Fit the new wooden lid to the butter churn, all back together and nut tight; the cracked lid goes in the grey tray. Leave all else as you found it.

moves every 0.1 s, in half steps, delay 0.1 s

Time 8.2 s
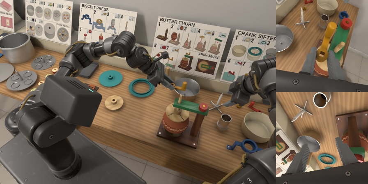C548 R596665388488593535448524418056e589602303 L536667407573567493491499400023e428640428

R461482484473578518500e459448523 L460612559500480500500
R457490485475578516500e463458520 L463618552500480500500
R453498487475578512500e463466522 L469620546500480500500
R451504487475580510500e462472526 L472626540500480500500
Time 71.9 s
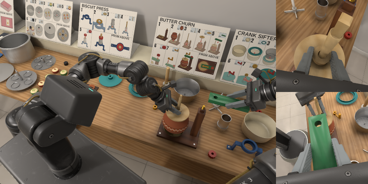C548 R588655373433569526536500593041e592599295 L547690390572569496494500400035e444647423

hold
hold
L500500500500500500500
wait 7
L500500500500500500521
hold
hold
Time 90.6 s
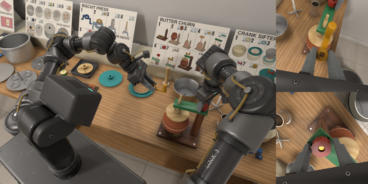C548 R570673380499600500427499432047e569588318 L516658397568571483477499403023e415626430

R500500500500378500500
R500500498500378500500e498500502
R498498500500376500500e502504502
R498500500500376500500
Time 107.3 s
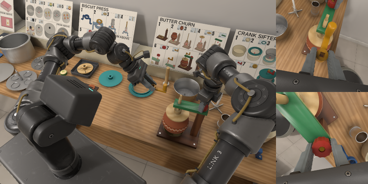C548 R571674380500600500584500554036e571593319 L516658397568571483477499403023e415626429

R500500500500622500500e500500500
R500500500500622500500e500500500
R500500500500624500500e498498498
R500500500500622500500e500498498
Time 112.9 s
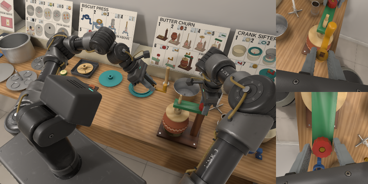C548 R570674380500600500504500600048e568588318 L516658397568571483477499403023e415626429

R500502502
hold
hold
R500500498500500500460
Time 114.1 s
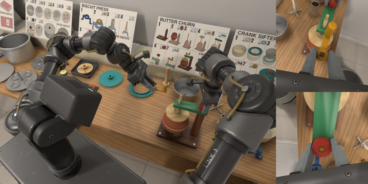C548 R571674380501600500508500600036e568588318 L516658397568571483477499403023e415626430

R500500500500610500500
R500500500500614500500
R500500500500614500500e510514501
R500500500500614500500
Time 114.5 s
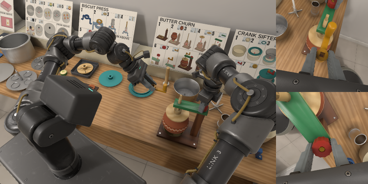C548 R571674380500600499574500567036e571592319 L516658397568571483477499403023e415626430

R500500500500612500500e502502500
R500500500500614500500e500500498
R500500500500614500500e498498498
R500500500500616500500e500498498
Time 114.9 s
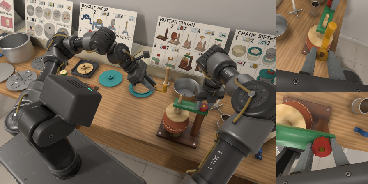C548 R570674380500600499599500486036e571593319 L516658397568571483477499403023e415626429

R500500500500614500500e502500500
R500500500500614500500e500498500
R500500500500614500500
R500500500500614500500e500500500
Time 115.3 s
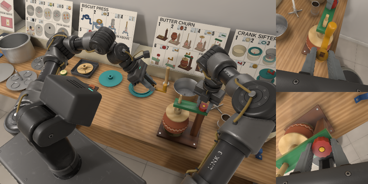C548 R570675380499600500568500427036e572593319 L516658397568571483477499403023e415626430

R500500500500616500500e500498500
R500500500500616500500e498496500
R500500500500614500500e500498500
R500500500500614500500e500500500
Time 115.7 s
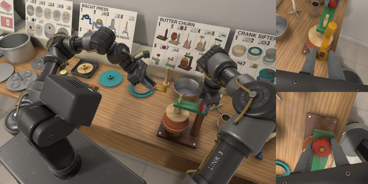C548 R570675380499600500497500400036e572593318 L516658397568571483477499403023e415626430

R500500500500614500500e500500500
R500500500500614500500
R500500500500614500500e500500500
R500500500500614500500e498496500
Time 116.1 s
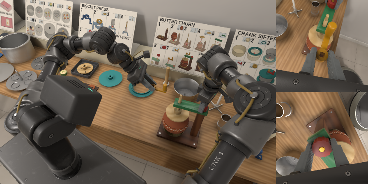C548 R570675380500600501428500431036e572593318 L516658397568571483477499403023e415626430

R500500498500616500500e498496500
R500500498500606500500
R500500498500584500500e500500500
R500500498500566500500
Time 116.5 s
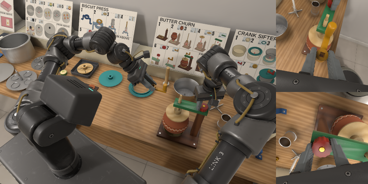C548 R570675380500600501400500503036e572593318 L517658397568571483477499403023e415626430

R500500498500558500500e498498502
R500500498500556500500
R500500498500558500500e500500500
R500500500500548500500e496496500
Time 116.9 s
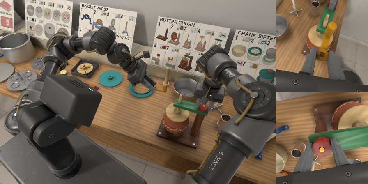C548 R570675380500600500406500535036e572593318 L516658397568571483477499403023e415626430

R500500500500530500500
hold
hold
hold
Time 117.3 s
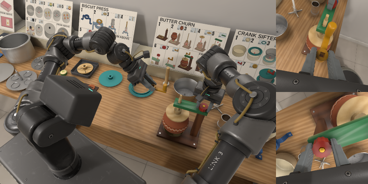C548 R570675380500600500414500551037e572593318 L516658397568571483477499403023e415626429

R500500500500518500500
R500500500500530500500
R500500500500526500500
hold
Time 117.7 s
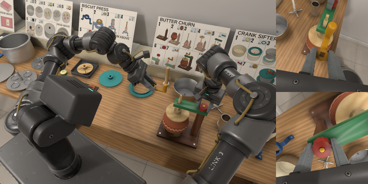C548 R570675380500600500420500560037e572593318 L516658397568571483477499403023e415626429

hold
hold
R500500500500502500540
R500500500500502500540
R500500500500502500540
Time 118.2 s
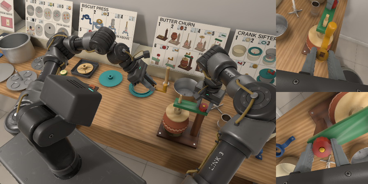C548 R570675380500600500422500562039e572594319 L516658397568571483477499403023e415626430

R500500500500500500533
hold
hold
R500488500
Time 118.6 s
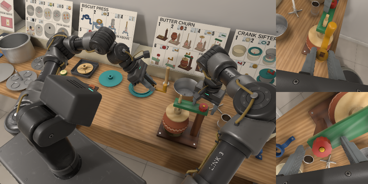C548 R570675380500600500422500563079e572594319 L516658397568571483477499403023e415626430

R500462500
R506442502508500500500
R518436505520500497500e515462455
R539448508530500494500
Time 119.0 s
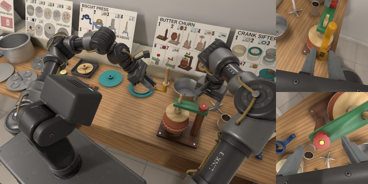C548 R571667381501600504422498563079e571591317 L516658397568571483477499403023e415626429

R557466513536500492500
R569482516540500494500
R573494518540500494500
R573498518540500494500 L512492495
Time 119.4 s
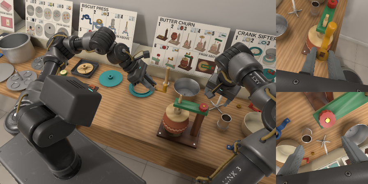C548 R584661383507595530421486560079e584590300 L517658397568571483477499403023e415626430

R573500516540500492500 L531478488502500502500
R573500516540500492500 L559474478
R575502513540500492500e548540433 L582484469
R573500514540500494500 L588504466502500500500
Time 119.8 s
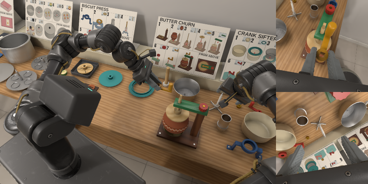C548 R597661386511585551420477556079e592595290 L524654394567572483477499403023e422622428

R567496514536500494500 L574522471
R549494511528500494500 L549526481
R524494507
L502504500
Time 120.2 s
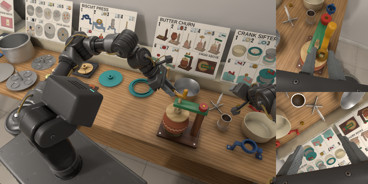C548 R609660388515572568419469550079e599603279 L537658388567572484477500403023e437623425

R496498500502500500500
hold
hold
hold
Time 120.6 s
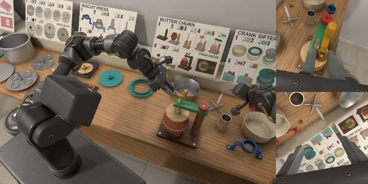C548 R609660388515571569419469550079e600604278 L537658389568572484477500403023e437623425

hold
L514500501500498500500
R500498500 L532500504
L546502503500496502500
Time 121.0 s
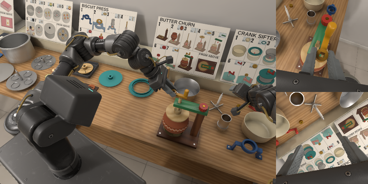C548 R609660388515571569419469550079e600604278 L539658389568572484477500403023e438623424

L546502503
R500500500 L534506502
L518510503
L506514504
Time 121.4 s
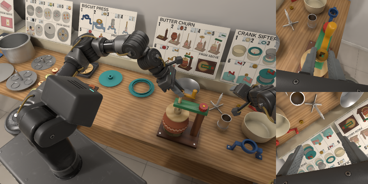C548 R609660388515571569419468550079e600604278 L547659389567573485479500402023e445622422

L500514502
L500516500500498500500
L500520498
L500522498
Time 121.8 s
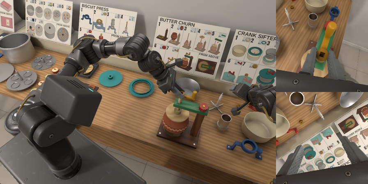C548 R609660388515571569419468550079e600604278 L547662390567573486480500402023e446624422

L500520500
L498514500
hold
hold
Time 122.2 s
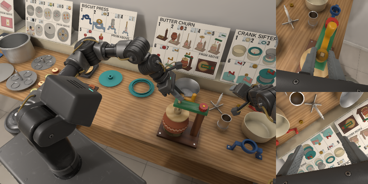C548 R609660388515571569419468550079e600604278 L547666389567572486480500402023e446627422

L500502500
hold
L500502500500500500540
L500502500500500500540
L500502500500500500540
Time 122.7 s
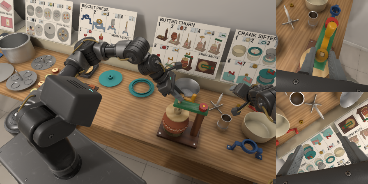C548 R609660388515571569419468550079e600604278 L547666389568572486480500402040e445627422

L500498500500500500539
hold
hold
hold
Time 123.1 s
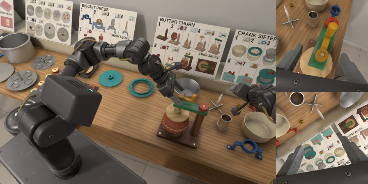C548 R609660388515571569419468550079e600604278 L547666389568572486480500402079e445627422

hold
L492488502
L480466503
L458444507
L434434510
